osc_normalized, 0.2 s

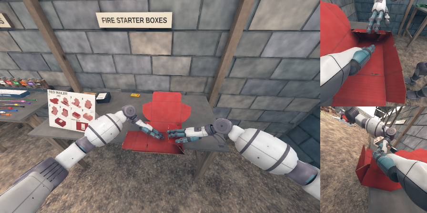R 601 -120 841, -4 23 -97, 23 95 21, 38, tips 73 128 92, 38 178 118, 8 194 120. L 609 143 804, -52 -3 -86, -36 92 19, 35, tips 72 -128 92, 38 -178 120, 6 -190 126. Base. Camera 198 8 1456, 78 7 -62, 10 -100 0

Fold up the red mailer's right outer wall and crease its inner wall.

[0.000, -0.067, -0.109, -0.076, 0.013, 0.000, 0.38, 0.000, 0.000, 0.000, 0.001, 0.002, 0.007, -0.004, -0.018, 0.023, 0.000, 0.000, 0.000, 0.000, 0.000, 0.000, 0.66, 0.000, 0.000, 0.000, 0.000, 0.000, 0.000, 0.000, 0.000, 0.000, 0.000, 0.000, 0.000]
